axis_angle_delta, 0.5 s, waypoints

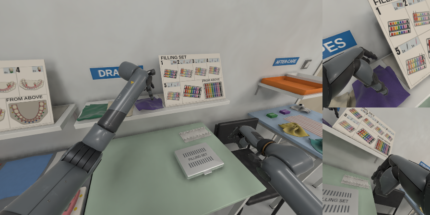R 567 -344 1040, 56 20 -80, 82 -3 57, 0, tips 24 43 81, 23 47 124, 6 44 75, -13 40 67. L 781 58 1189, 23 -35 -91, -97 -11 -20, 66, tips 17 9 123, 29 -101 125, 6 -44 75, -13 -40 67. Base. Head 0 30. Camera 141 0 1453, 87 0 -50, 0 -100 0

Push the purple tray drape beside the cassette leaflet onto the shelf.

right position: 0.0 0.0 0.0; thumb: 0.0 0.1 0.0; index: 0.0 0.1 0.0; middle: 0.0 0.0 0.0; ring: 0.0 0.0 0.1
left position: 1.2 0.0 -0.9; rotation: -0.38 0.33 0.86 12.5; gripper: 6.0; thumb: 0.0 -0.5 0.2; index: 0.0 0.4 0.1; middle: 0.0 0.0 -0.1; ring: 0.0 0.0 0.0
base: 0.0 0.0 0.0
